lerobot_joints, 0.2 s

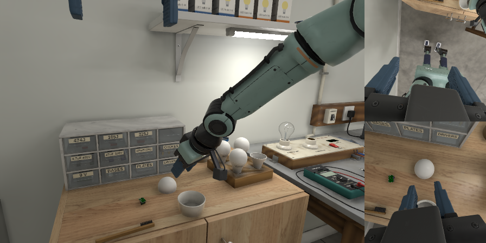R joints -31 45 -18 89 -43 12 31, 565 -1 102, 60 15 -78, 35 -93 9, 34. L joints -24 8 4 66 -22 109 20, 323 167 442, 0 0 -100, 0 -100 0, 94. Torso joints 317. Camera 46 206 380, 90 -36 -25, -36 -93 1
{"right_j1.pos": -31.4, "right_j2.pos": 44.7, "right_j3.pos": -18.2, "right_j4.pos": 89.3, "right_j5.pos": -43.5, "right_j6.pos": 12.2, "right_j7.pos": 31.4, "right_grip.pos": 36, "left_j1.pos": -24.3, "left_j2.pos": 7.8, "left_j3.pos": 4.1, "left_j4.pos": 66.1, "left_j5.pos": -22.4, "left_j6.pos": 108.8, "left_j7.pos": 20.5, "left_grip.pos": 100, "t1.pos": 317.5}

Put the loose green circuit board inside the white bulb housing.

{"right_j1.pos": -32.1, "right_j2.pos": 54.7, "right_j3.pos": -12.7, "right_j4.pos": 75.2, "right_j5.pos": -36.8, "right_j6.pos": 23.9, "right_j7.pos": 34.4, "right_grip.pos": 37, "left_j1.pos": -24.3, "left_j2.pos": 7.8, "left_j3.pos": 4.1, "left_j4.pos": 66.1, "left_j5.pos": -22.4, "left_j6.pos": 108.8, "left_j7.pos": 20.5, "left_grip.pos": 100, "t1.pos": 317.5}
